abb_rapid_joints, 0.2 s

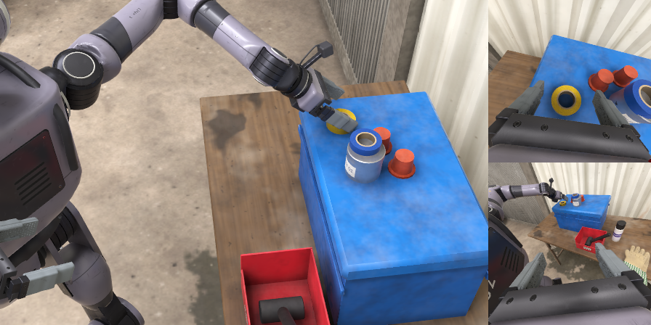R joints 59 34 -26 136 -88 77 11, 315 -44 1178, 17 87 -46, 98 -20 -1, 94. L joints 66 101 -74 110 -136 59 75, 411 638 1013, 53 56 -64, 74 -67 2, 94. Torso joints 386. Camera 887 -297 1960, -42 53 -73, 79 62 -1
T_ROB_R: MoveAbsJ [59.4,34.4,-26.0,136.2,-88.2,77.2,11.1], vmax, fine, tool0;
T_ROB_R: g_MoveTo 94.0;
T_ROB_L: MoveAbsJ [66.0,101.2,-73.5,109.7,-136.2,58.8,74.5], vmax, fine, tool0;
T_ROB_L: g_MoveTo 93.7;
Set_torso [386.2];

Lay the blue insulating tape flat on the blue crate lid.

T_ROB_L: MoveAbsJ [68.2,100.8,-67.9,111.5,-131.2,63.9,68.6], vmax, fine, tool0;
